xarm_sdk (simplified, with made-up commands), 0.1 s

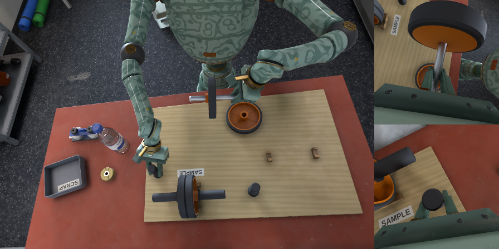R 726 -138 47, 57 -2 -82, -3 -100 0, 30. L 453 142 202, 2 -45 -90, -99 -16 6, 17. Base. Camera 876 172 937, -37 -22 -90, -17 97 -17
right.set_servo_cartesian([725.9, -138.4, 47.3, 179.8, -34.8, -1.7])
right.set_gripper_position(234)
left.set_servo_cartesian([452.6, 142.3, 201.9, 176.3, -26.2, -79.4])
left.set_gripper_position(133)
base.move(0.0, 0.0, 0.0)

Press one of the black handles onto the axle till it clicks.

right.set_servo_cartesian([725.1, -138.7, 58.6, 180.1, -34.6, -2.1])
right.set_gripper_position(2)
left.set_servo_cartesian([452.5, 142.3, 202.4, 176.3, -26.4, -79.4])
left.set_gripper_position(0)
